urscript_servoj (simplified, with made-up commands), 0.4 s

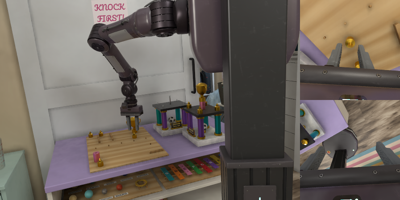R joints 120 46 -113 121 -79 17 163, 407 -176 335, 0 0 -100, 0 -100 0, 110. L joints 82 65 -121 81 -51 2 94, 433 451 65, 0 0 -100, 24 97 0, 33. Torso joints 817. Base. Camera -740 181 459, 97 14 -21, 12 -99 -9
right: servoj([2.0968, 0.8026, -1.9653, 2.1199, -1.3799, 0.3021, 2.8461])
right: rq_move(0)
left: servoj([1.4313, 1.1371, -2.1169, 1.4213, -0.8984, 0.0308, 1.6382])
left: rq_move(177)
set_torso([0.817])
set_base([0.000, 0.000, 0.0000])

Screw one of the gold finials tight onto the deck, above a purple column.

right: servoj([2.0975, 0.8015, -1.9647, 2.1188, -1.3803, 0.3028, 2.8457])
left: servoj([1.3857, 1.1142, -2.1143, 1.3865, -0.8504, 0.0348, 1.6444])
set_base([0.000, 0.000, 0.0004])
